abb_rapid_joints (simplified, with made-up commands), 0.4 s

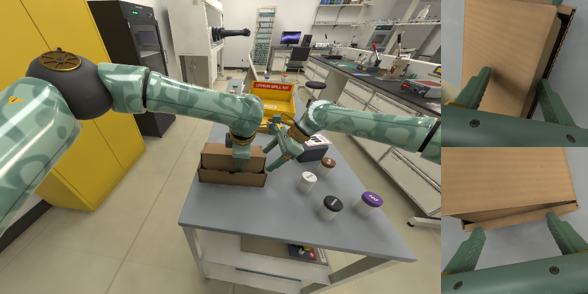R joints 108 34 -107 76 145 -71 -40, 593 -125 931, 0 51 -86, 100 1 1, 84. L joints 121 6 -112 88 113 -80 15, 559 -15 966, 36 -1 -93, -93 -1 -36, 64. Torso joints 260. Base. Head 6 39. Camera 182 9 1306, 77 8 -63, 11 -99 0
T_ROB_R: MoveAbsJ [107.5,34.2,-106.8,76.3,145.1,-71.0,-40.4], v10, fine, tool0;
T_ROB_R: g_MoveTo 84.4;
T_ROB_L: MoveAbsJ [121.0,5.9,-111.5,87.8,112.8,-80.4,15.2], v10, fine, tool0;
T_ROB_L: g_MoveTo 64.2;
Set_torso [260.2];
Set_base [0.0,0.0,0.0];
Set_head [6.0,39.0];

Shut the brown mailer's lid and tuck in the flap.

T_ROB_R: MoveAbsJ [107.1,33.6,-107.5,76.0,144.2,-70.8,-40.2], v20, fine, tool0;
T_ROB_R: g_MoveTo 84.5;
T_ROB_L: MoveAbsJ [117.0,4.1,-109.3,77.3,125.3,-86.6,6.2], v150, fine, tool0;
T_ROB_L: g_MoveTo 68.1;
Set_base [-0.1,0.0,0.0];
Set_head [5.9,39.0];
